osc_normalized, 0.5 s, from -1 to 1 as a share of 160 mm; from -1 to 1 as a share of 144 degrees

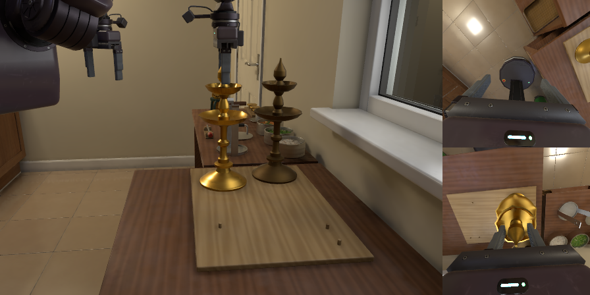R 440 -328 296, 0 0 -100, 77 63 0, 46. L 373 42 285, 0 0 -100, 0 -100 0, 110. Base. Camera -331 -824 409, 80 52 -31, 55 -84 1

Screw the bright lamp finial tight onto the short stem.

[-0.008, 0.005, -0.001, 0.000, 0.001, 0.002, 1.00, 0.000, 0.000, 0.000, 0.000, 0.000, 0.000, -1.00, 0.000, 0.000, 0.000]
